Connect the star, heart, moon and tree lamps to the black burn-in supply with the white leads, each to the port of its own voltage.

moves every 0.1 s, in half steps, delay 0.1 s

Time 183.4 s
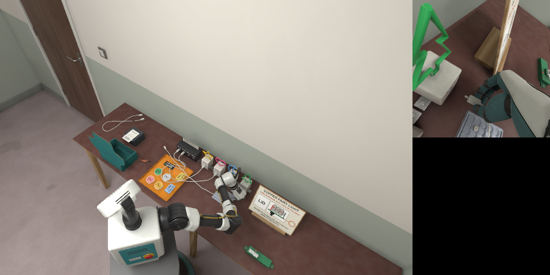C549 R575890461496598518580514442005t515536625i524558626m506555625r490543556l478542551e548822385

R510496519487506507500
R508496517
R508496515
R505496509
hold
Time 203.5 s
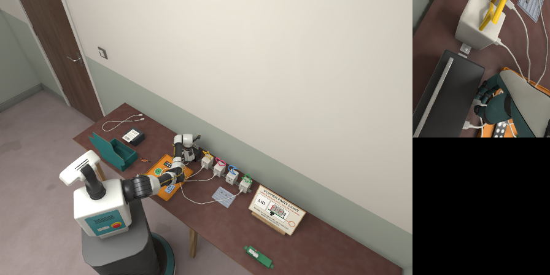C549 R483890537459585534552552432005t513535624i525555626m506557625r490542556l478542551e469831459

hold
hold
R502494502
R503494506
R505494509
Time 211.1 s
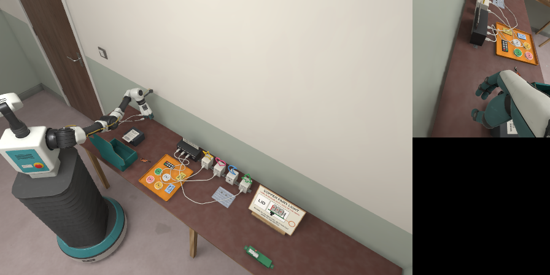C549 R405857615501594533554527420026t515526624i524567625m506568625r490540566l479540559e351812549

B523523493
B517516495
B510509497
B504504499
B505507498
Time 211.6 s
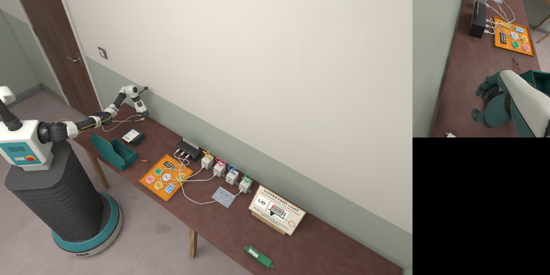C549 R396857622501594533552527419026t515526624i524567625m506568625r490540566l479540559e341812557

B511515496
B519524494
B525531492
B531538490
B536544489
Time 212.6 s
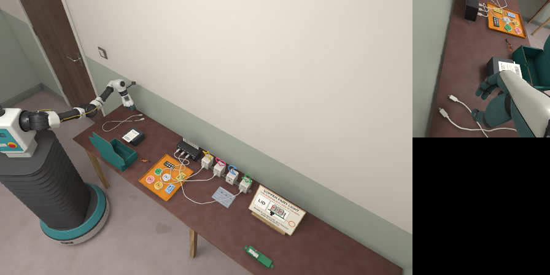C549 R367857638503594533546527416026t515526624i524567625m506568625r490540566l479540559e307812577

B536544488
B531539490
B526532492
B520524493
B513516495
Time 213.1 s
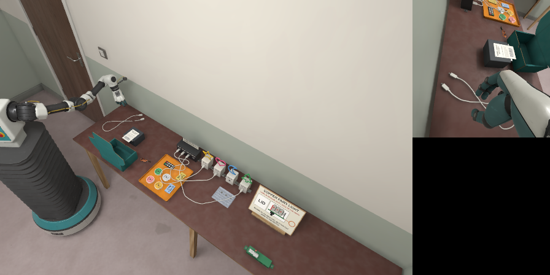C549 R348857650505594532543527414026t515526624i524567625m506568625r490540566l479540559e286812591

B506508498
hold
hold
hold
hold
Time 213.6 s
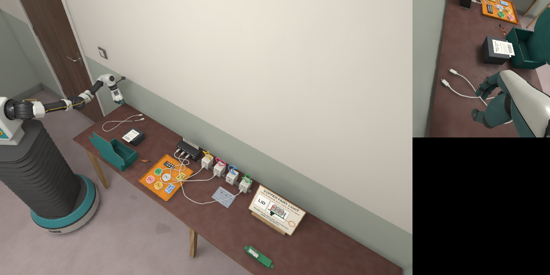C549 R346857651505594533542528414026t515526624i524567625m506568625r490540566l479540559e283812594

hold
hold
hold
hold
R493508485497494494500
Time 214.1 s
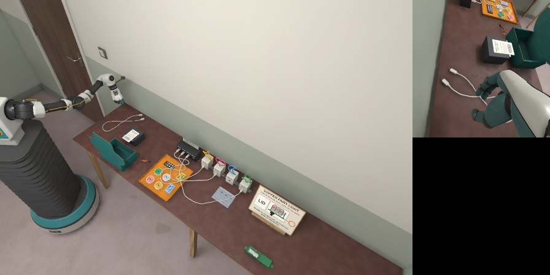C549 R345857652505594532542527414026t515526624i524567625m506568625r490540566l479540559e282812594

R485524472491484487500
R472540457486476480500
R466550444483468474500
R459554429484464476500
R452556419486464478500
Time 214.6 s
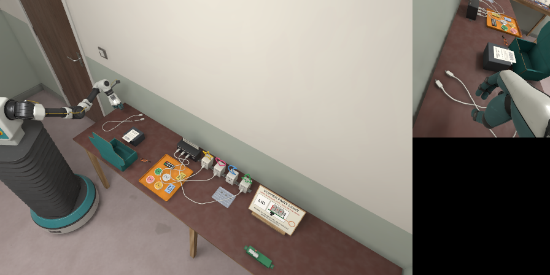C549 R341866643514596525559512421026t515526624i524567625m506568625r490540566l479540559e281830581

R456554423490466483500
R460554436491470489500
R476552459495480493500
R493552487498490498500
R504538502
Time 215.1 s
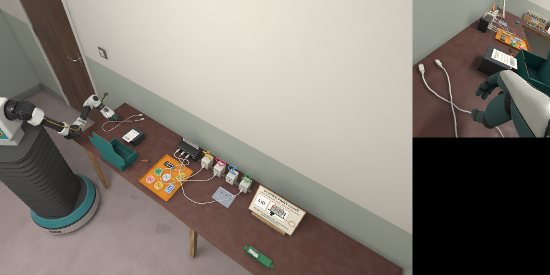C549 R331881625521595521580496441026t515526624i524567625m506568625r490540566l479540559e278846553

R502516504
hold
hold
hold
R509500511493500505500t500493500i500507500m500507501
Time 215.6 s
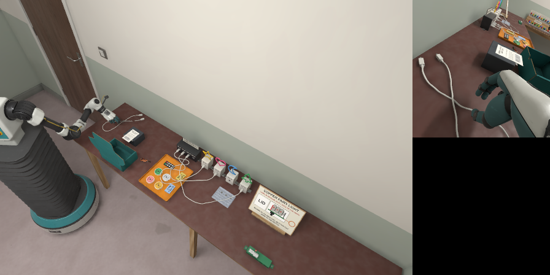C549 R332887625521595521581496442026t515526624i524567625m506568625r490540566l479540559e277847553

R522506522489500513500
R531512533484502518500m500506500
R534516538480500520500
R531514535482500516500
R521516526487500513500
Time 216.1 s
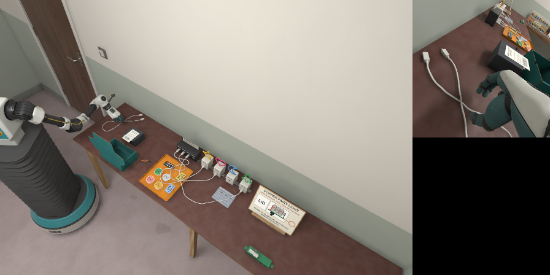C549 R338890632508599509581499442040t515519624i524574625m506574625r490540566l479540559e277840569

R512524515493500507500
R507530507498500502500
R502526500
R498514498
R496506496
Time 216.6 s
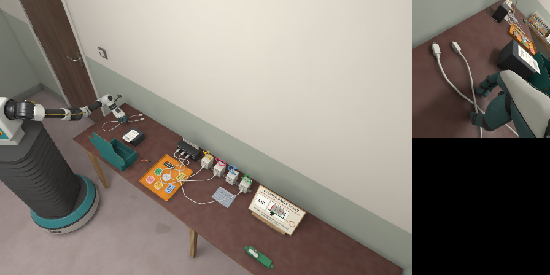C549 R342898636502600503581500442040t515519624i524574625m506574625r490540566l479540559e275831584

hold
Rm500500501
hold
Rt500506500i500495500m500496501
Rm500496500
Ri500495500m500495500
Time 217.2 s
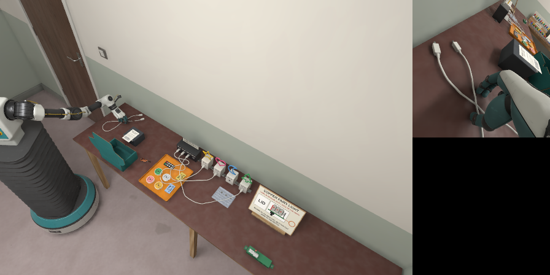C549 R342898636502600503581500442037t515521624i524572625m506573625r490540566l479540559e275830585

Rt500505500i500495500m500495500
Ri500495500m500495500
Rt500505500i500495500m500495500
Rt500505500i500495500m500495500
Rt500506500i500495500m500495500
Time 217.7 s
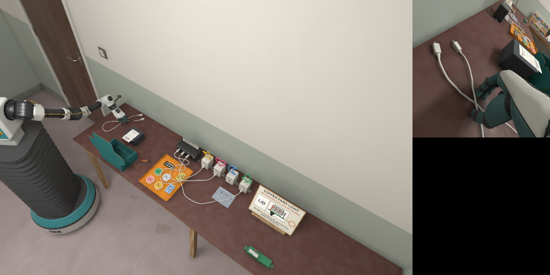C549 R342898637502600503581500442025t515525625i524564625m506566625r490540566l479540559e275830585

Rt500507500i500495500m500495500
Rt500507499i500494500m500495500
Rt500509499i500494500m500495500
Rt500509499i500494500m500495500
Ri500493499m500495500
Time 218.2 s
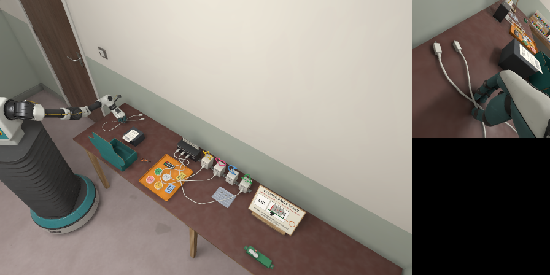C549 R342898637502600504581501442014t514529625i524557626m506558625r490540566l479540559e275830585

Rt501508499i500493499m500495500
Rt501508499i500493499m500495500
Rt501508499m500495500
Rt500508499i499496499m500495500
Rt500509499m500495500
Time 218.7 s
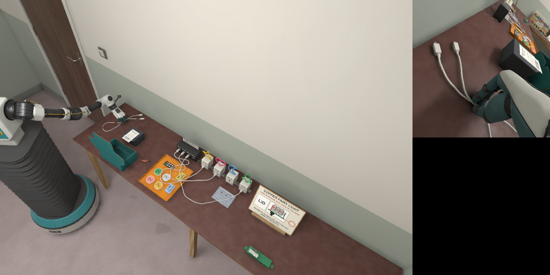C549 R342898637502600504581501442001t515534625i525550626m506551625r490540566l479540559e275830585

Rt500509499i499497499
Ri499498499m500499499
Rt501511497i499495498m499496498r500500499
Rt501515495i498494498m499494497r500500497l500500498
Rt502518494i498493498m499492497
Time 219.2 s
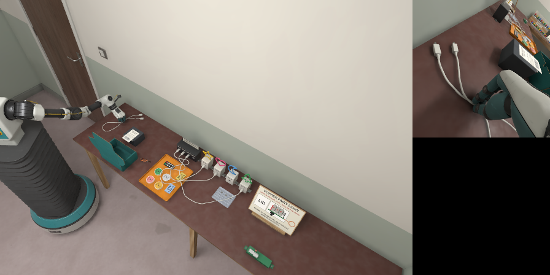C549 R342898637502600503581500442000t514536626i524547624m506549626r490540566l479540559e275830585

Rr500500497l501500497
Rr500500497
Rr500500497l501501498
Rr500500497l500500498
Rr500500497l500500498
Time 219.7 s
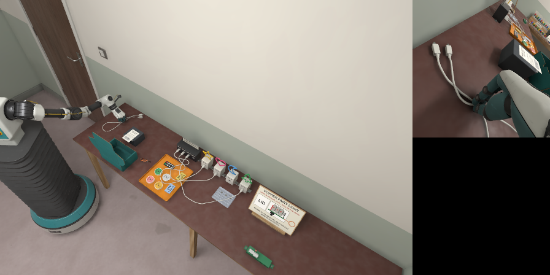C549 R342898636502600503581500442000t514536626i523545624m506548626r490540561l479540555e275830585

Rl500500498
Rr500501497l500501498
Rl500501498
hold
R494498495r499501499l500501498
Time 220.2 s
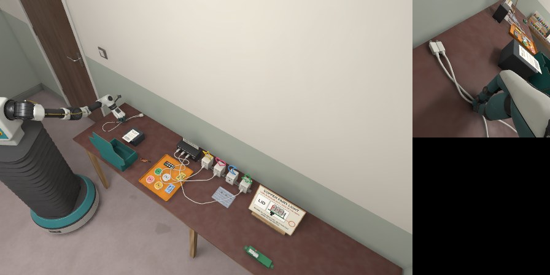C549 R342898636502600503581500442000t514537625i523543623m506548626r491541557l479541552e275830585

R494482495
R494462495m499493496r499501499
R492444497r500502499
R490440497
R490444497
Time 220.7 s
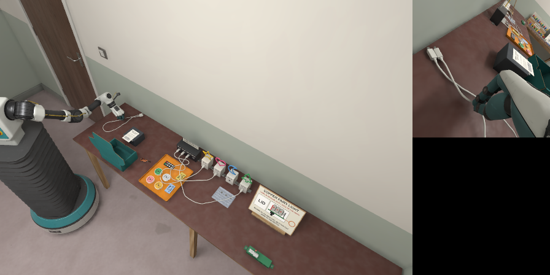C549 R341890636502600503581500442000t514538625i523543623m506548626r490542556l478542551e277833581

R492458497
hold
hold
Ri499498499
hold
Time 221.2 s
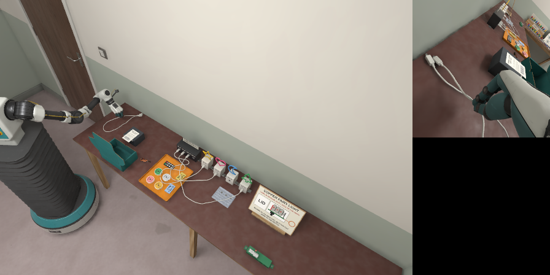C549 R340884636502600503581500442000t514538625i523543623m506548626r490543556l478542551e278834579

R496494498
hold
hold
hold
R494478499500494496500
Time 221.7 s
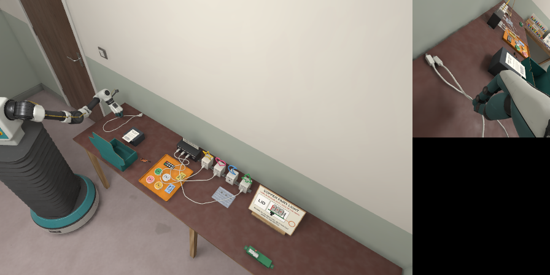C549 R340883636502600503581500442000t514538625i523543623m506548626r490543556l478542551e278834579

R486458501501486490500
R470440499501478486500
R452430497503474486500
R432440495507470489500
R418458492507468495500
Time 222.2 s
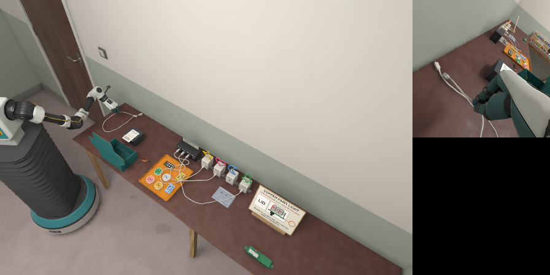C549 R332870636511599507590492457000t514538625i523543623m506548626r490543556l478542551e278839571

R411482487506468501500
R411500483506470505500
R421518472503472506500
R433532463499476508500
R450544455495480508500
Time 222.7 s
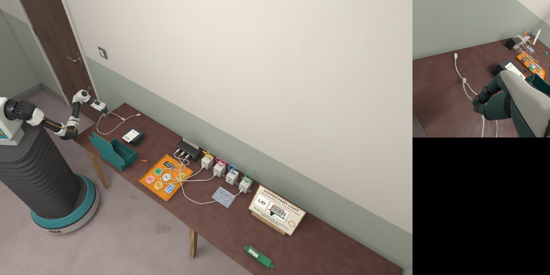C549 R310870631507599514599496484000t514538625i523543623m506548626r490543556l478542551e270850555

R465550450491482505500
R477552449492482503500
R485556448492482503500
R489554449492484503500
R491550453492486501500
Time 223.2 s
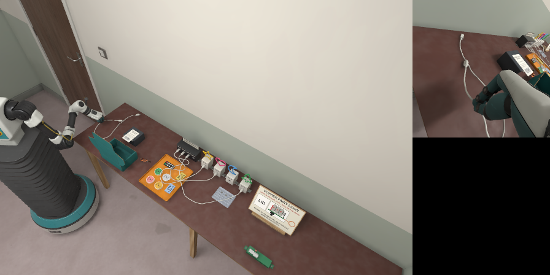C549 R303885617501600507600499501000t514538625i523543623m506548626r490543556l478542551e267854536

R492542461494490501500
R493536467
R495532473500498500500
R494528477
R495516485
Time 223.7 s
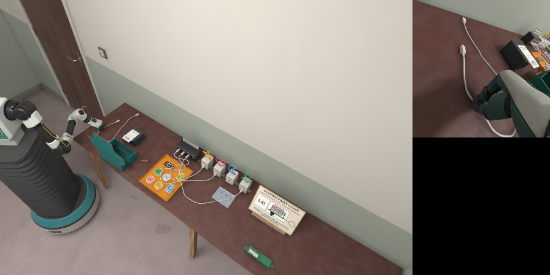C549 R301895608500600504600500508000t514538625i523543623m506548626r490543556l478542551e267854524

hold
hold
hold
hold
hold
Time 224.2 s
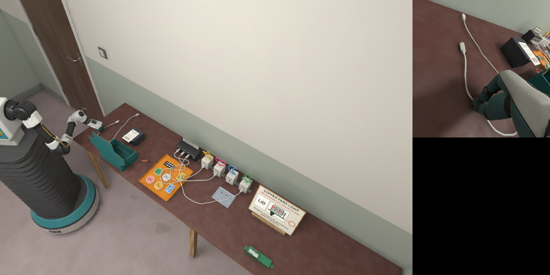C549 R301898606500600504600500508000t514538625i523543623m507548626r490543556l478542551e267853521

R498498504
hold
hold
hold
hold
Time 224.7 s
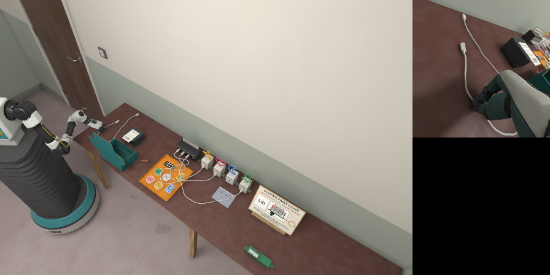C549 R301898606500600504600500508000t514538625i523543623m507548626r490543556l478542551e266854522

Rt502513495i500501500m499496497r500500501l500500501
Rt501503498i502509502m500505499r500498503
Rt501492499i503518503m500515500r500499505l501498505
Rt501488499i503522502m500518500r500498506l501497508
Rt501487500i500520501m500516500
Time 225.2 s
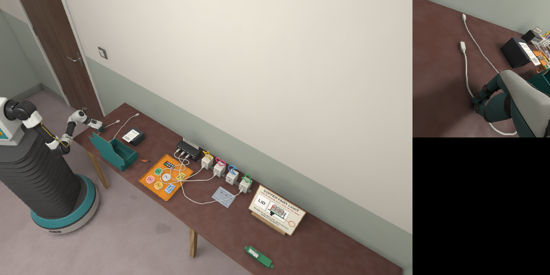C549 R301898606500600504600500508003t515536624i524553626m506557625r490542560l479540554e266854522

Rt500493500i499512499m500508500r500500502
Ri499504500m500502500r500500502
Rr500500502
R500486502
R500470502r500500502
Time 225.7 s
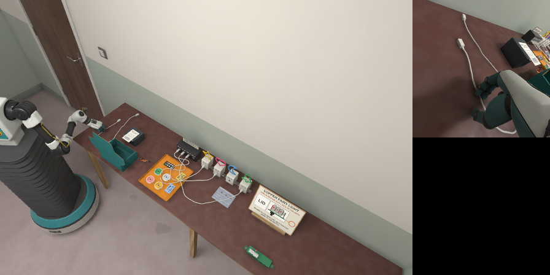C549 R301898606500600504600500508026t515526624i524567626m506568625r490541564l479539559e266854522

R499462510502504500500
R501468526504512500500
R505480547508524499500
R507488565514536497500
R508490579518546498500
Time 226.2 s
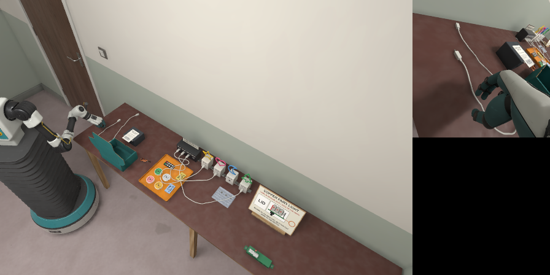C549 R302891614501600509600500494026t515526624i524567626m506567625r490541566l479539559e267854529

R507492589520552498500
R507492591519552496500
R505492587517548496500
R503490571515540495500
R503490551510528497500
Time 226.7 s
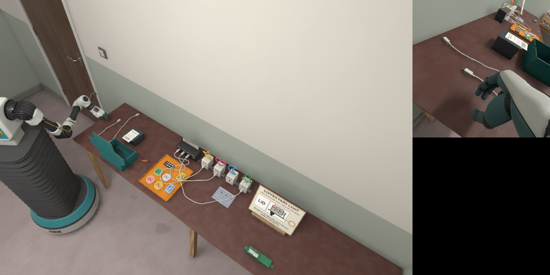C549 R305889638511597523587502450026t515526624i524567626m506567625r490541566l479539559e258852559

R501494528506516499500
R499494510
hold
hold
hold
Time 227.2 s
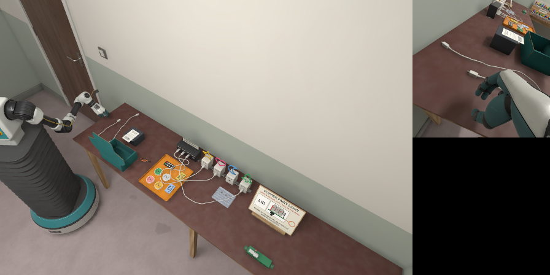C549 R305888644515596526581503441026t515526624i524567626m506567625r490541566l479539559e256849569

hold
hold
R498498498
R498498496
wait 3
B500500495
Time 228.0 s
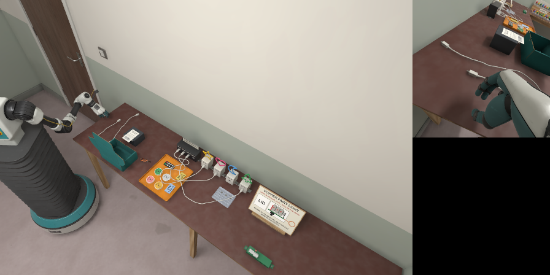C549 R305888643515596526581503442026t515526624i524567626m506567625r490541566l479539559e256849569

B500500481
B500500464
B500500454
B500500456
B500500470
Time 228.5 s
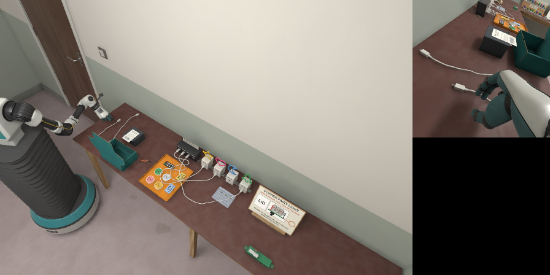C549 R317888630518596524574503433026t515526624i524567626m506567625r490541566l479539559e259849563

hold
hold
hold
R498496500
hold
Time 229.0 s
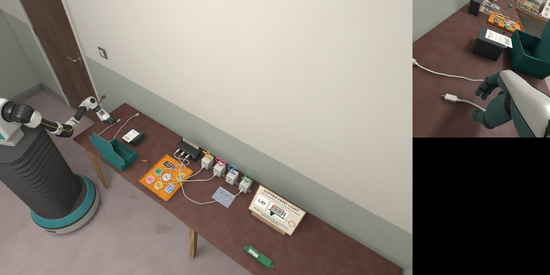C549 R320888626518596523572503430026t515526624i524567626m506567625r490541566l479539559e261849559

hold
R507498507496494504500
R516502518489484507500
R529506529481476510500
R536510536477470512500
R533512534479472510500
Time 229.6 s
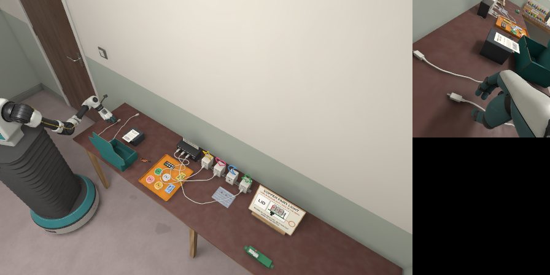C549 R324890630511598517579501438026t515526624i524567626m506567625r490541566l479539559e263845565

R525516527485480508500
R514522516493490505500
R507526507
R500524500
R498516500
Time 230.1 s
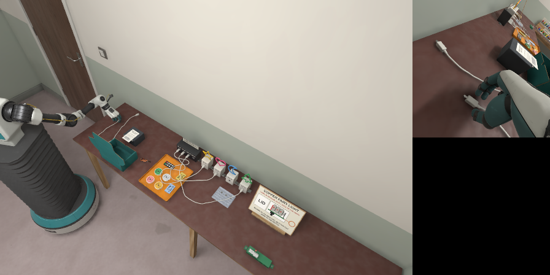C549 R330896636503600506587501451026t515526624i524567626m506567625r490541566l479539559e267837575

hold
hold
Rt500504501i500494500m500496501
R496502498500500500500
Rt500505500i500494500
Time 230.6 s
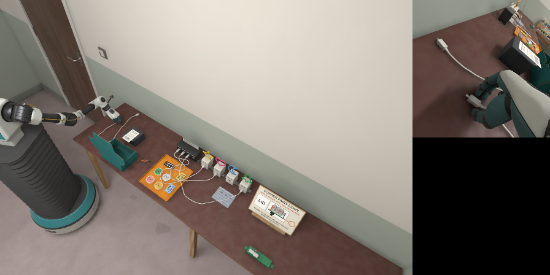C549 R330898636503600506587500451024t515527624i524566626m506566625r490541566l479539559e266836576

Rt500507499i500494499m500495500
Rt500507499i500494500m500495500
Ri500494500
Rt500499500i499500500m500496500
Rm500496500
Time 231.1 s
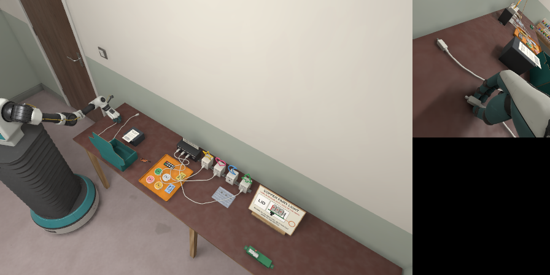C549 R331898636504600506587500451011t515533625i525558626m506559625r490541566l479539559e267836576

Rm500496500
Rm500496501
Rt501505499i500497499m500499500
Rt502516495i499492497m500496497r500500498l500501498
Rt503525491i498488496m499492495r500500497l501500497
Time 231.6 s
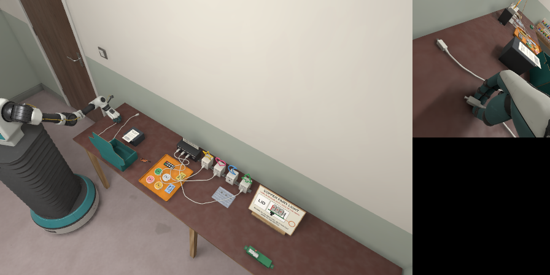C549 R331898636504600506587500451010t515532624i523558625m506555625r490541566l479539559e267836576

Rt502525490i498488495m499491495
Rr500500497l501500497
Ri498487495m500490495r500500497
Rl500500498
Rr500500497l500500498
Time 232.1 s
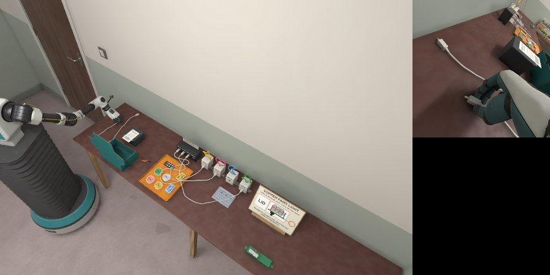C549 R330898636503600506587500451006t515536624i524557625m506555624r490541562l479539555e266836576

hold
R496498498t503524490r500501497l500501498
R496480498
R496460496
R493444493m498489495r499501498l500501499
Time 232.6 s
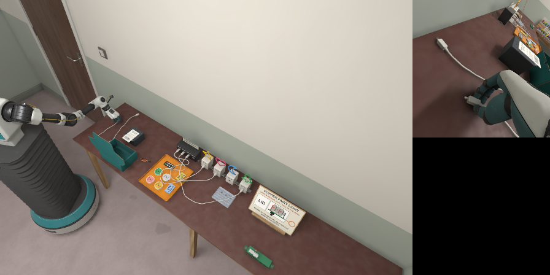C549 R330897636503600506587500451006t515536624i525557625m507556624r490541558l479540552e266837576

R485438488500498498500
R474434481499494492500
R464428474500490484500
R454420463502488480500
R446414456506488481500
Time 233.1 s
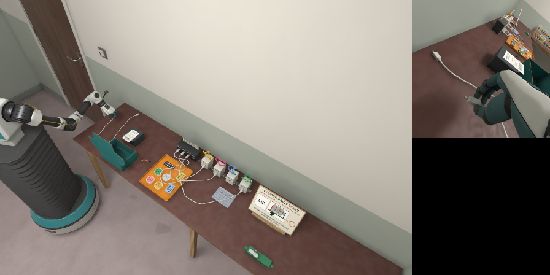C549 R326881632509599506589495455006t515536624i525557625m505555624r490542556l478541551e265843567

R442408454510488483500
R441398452514486483500
R440390454518486484500
R446386460522488484500
R453382471526490487500
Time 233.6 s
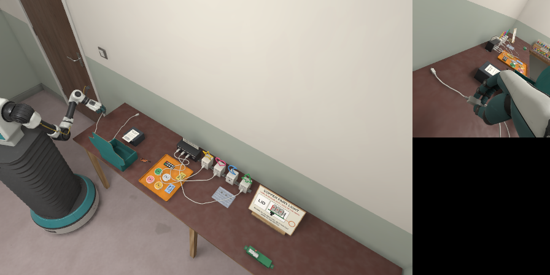C549 R311855620524595520592484465006t515536624i525557625m505555625r490542556l478541551e255853553

R460376480530490487500
R471374491529490489500
R478374502531492489500
R485374510531494491500
R490376519529496491500
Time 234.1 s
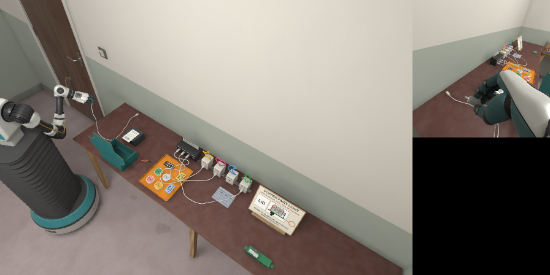C549 R302821617531582547593483469006t515536624i525557625m505555625r490542556l478541551e247851560

R497380532525496493500
R500380542523494494500
R502390559518494498500
R503398573512492499500
R503408587508492503500
